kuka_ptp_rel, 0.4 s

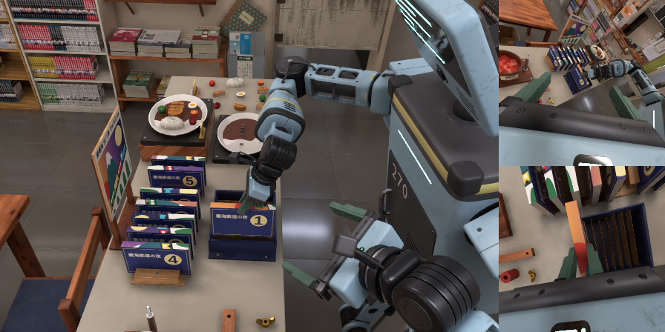R joints 93 41 -96 121 -125 83 90, 444 -165 169, 40 -5 -91, -11 -99 1, 19. L joints 57 78 -14 133 -65 55 20, 360 215 478, 45 -79 -42, -68 -60 41, 110. Torso joints 506. Base. Camera 506 628 977, -7 -76 -64, -100 8 2

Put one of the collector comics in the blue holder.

R: PTP_REL {A1 -2.88, A2 -0.57, A3 -1.35, A4 -1.45, A5 -3.51, A6 -1.76, A7 0.54}
R: GRIP(0.4)
